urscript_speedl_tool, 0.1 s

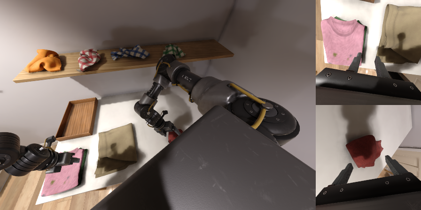R 90 662 274, 58 81 -13, 79 -59 -17, 96. L -429 588 101, -2 99 14, 99 0 15, 40. Base. Head -38 52. Camera 1522, 0 79 62, 100 0 0

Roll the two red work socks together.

speedl(in_tool([-0.001, -0.015, 0.049, -0.08, -0.05, 0.02]), a=5) # right
rq_move(29) # right
speedl(in_tool([0.000, 0.000, 0.000, 0.00, 0.00, 0.00]), a=5) # left
rq_move(163) # left
set_base([0.000, 0.000, 0.00])
set_head([0.00, 0.00])
